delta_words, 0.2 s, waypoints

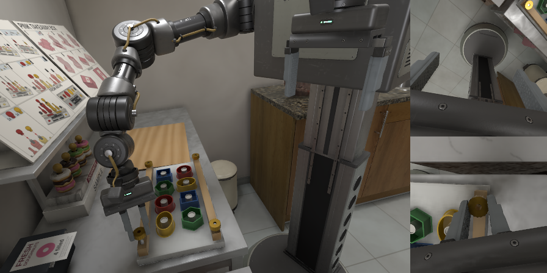R -193 420 371, 12 96 -27, -90 0 -43, 26. L 184 111 350, 0 100 0, -61 0 79, 110. Base. Camera 506, -4 44 90, 100 8 0

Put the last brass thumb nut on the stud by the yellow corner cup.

R right 1 down 6 away 1 close 3 L right 0 B500500500
